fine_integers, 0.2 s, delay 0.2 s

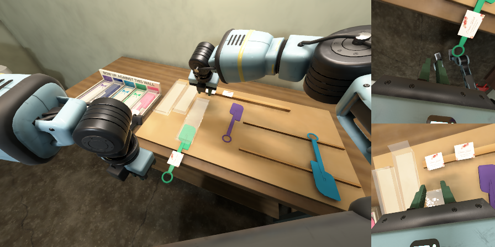R 718 -170 65, 39 -22 -89, -49 -87 0, 37. L 379 97 60, 0 0 -100, -49 -87 0, 15. Base. Head -8 49. Camera 219 -11 438, 65 -9 -75, -14 -99 0
71769,-17003,6505,28511,-7467,6768,3658,37872,9712,5983,-30358,7972,-49,1480,0,0,0,-1411,8542

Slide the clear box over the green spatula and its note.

72587,-17322,6498,28386,-7457,7041,3657,37622,9477,5952,-30366,7980,-45,1480,18,7,-2,-1407,8549
